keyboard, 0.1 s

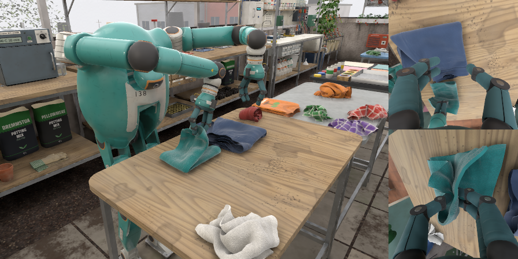R 4 417 950, -31 89 -32, 63 45 63, 1, tips 0 -10 144, 12 9 145, -12 8 144. L 231 336 1085, 0 100 1, 60 1 -80, 50, tips 0 34 146, 12 -33 147, -12 -33 147. Base. Camera 1317, 0 39 92, 100 1 0

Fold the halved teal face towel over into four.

R> d5 f9 w6 x1
